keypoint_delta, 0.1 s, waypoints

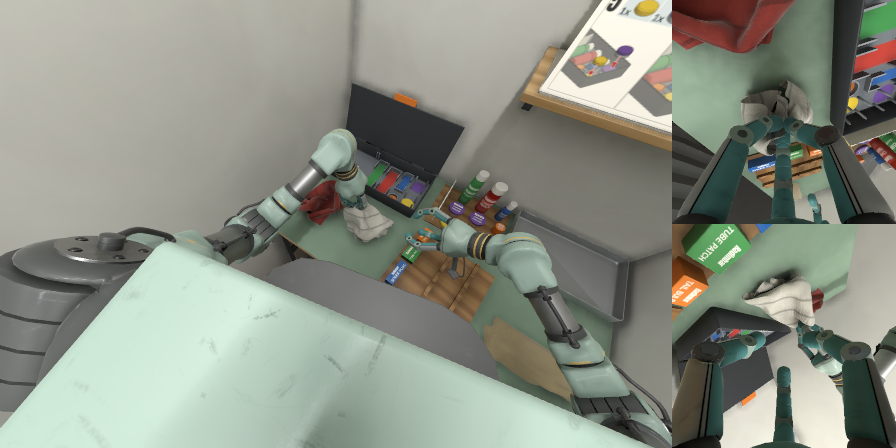R 222 562 308, -58 57 58, -70 -71 0, 49, tips 0 -33 147, 28 16 146, -28 16 147. L 72 615 427, 29 96 0, 34 -10 93, 2, tips 0 7 148, 9 -5 148, -8 -6 149. Base. Head 22 60. Camera 1526, 0 87 50, 100 0 0

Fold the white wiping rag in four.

R500500500504503501497496501t500500500i500500500m500500500 L498458489532486551506503473t500470479i463521466m537523465 B500500500 E497499
